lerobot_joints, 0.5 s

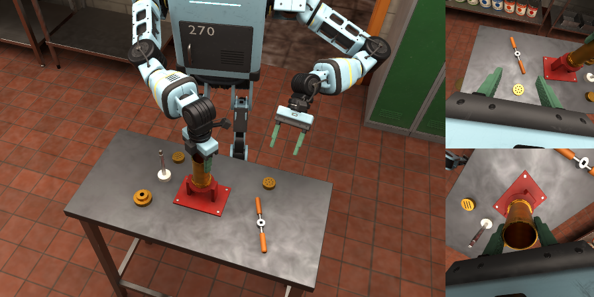R joints 88 -7 -70 42 -114 95 -92, 570 19 185, 1 0 -100, 67 75 1, 54. L joints 50 65 -51 126 39 -57 -136, 486 270 197, 71 -22 -67, -29 -96 1, 66. Torso joints 508. Base. Camera 1328 171 1140, -65 -7 -76, -13 99 1
{"right_j1.pos": 88.3, "right_j2.pos": -7.3, "right_j3.pos": -69.8, "right_j4.pos": 41.9, "right_j5.pos": -114.5, "right_j6.pos": 95.1, "right_j7.pos": -92.2, "right_grip.pos": 49, "left_j1.pos": 50.4, "left_j2.pos": 65.4, "left_j3.pos": -51.2, "left_j4.pos": 125.9, "left_j5.pos": 39.3, "left_j6.pos": -56.6, "left_j7.pos": -135.6, "left_grip.pos": 60, "t1.pos": 508.4, "forward.pos": 0.0, "left.pos": 0.0, "turn_left.pos": 0.0}

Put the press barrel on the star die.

{"right_j1.pos": 88.1, "right_j2.pos": -7.6, "right_j3.pos": -70.0, "right_j4.pos": 41.2, "right_j5.pos": -114.5, "right_j6.pos": 94.9, "right_j7.pos": -92.5, "right_grip.pos": 40, "left_j1.pos": 50.3, "left_j2.pos": 65.4, "left_j3.pos": -51.2, "left_j4.pos": 125.9, "left_j5.pos": 39.2, "left_j6.pos": -56.6, "left_j7.pos": -135.6, "left_grip.pos": 60, "t1.pos": 508.5, "forward.pos": 0.0, "left.pos": 0.1, "turn_left.pos": 0.0}
